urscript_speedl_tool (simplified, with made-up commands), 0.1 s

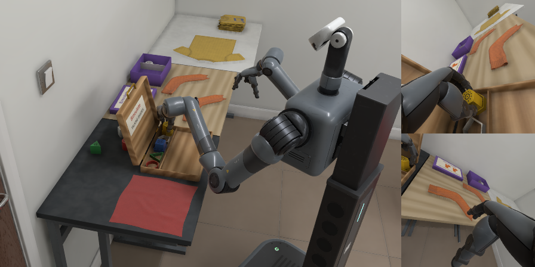R 254 967 1701, 0 100 0, -76 0 65, 96, tips 17 -13 122, 29 106 123, 6 107 125, -13 40 67. L -89 1050 1527, -6 99 15, 33 16 -93, 32, tips 16 -21 124, 26 -69 125, 6 -69 124, -13 -42 57. Base. Camera 1102, 3 58 81, 100 -5 0

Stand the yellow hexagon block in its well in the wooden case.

right: speedl(in_tool([0.000, 0.000, 0.000, 0.00, 0.00, 0.00]), a=5)
right: rq_move(0)
right: set_thumb([0.000, 0.000, 0.000])
right: set_index([0.000, 0.000, 0.000])
right: set_middle([0.000, 0.000, 0.000])
right: set_ring([0.000, 0.000, 0.000])
left: speedl(in_tool([0.001, 0.004, 0.036, 0.00, 0.00, 0.00]), a=5)
left: rq_move(209)
left: set_thumb([0.000, 0.000, 0.000])
left: set_index([0.000, 0.000, 0.000])
left: set_middle([0.000, 0.000, 0.000])
left: set_ring([0.000, 0.000, 0.000])
set_base([0.000, 0.000, 0.00])
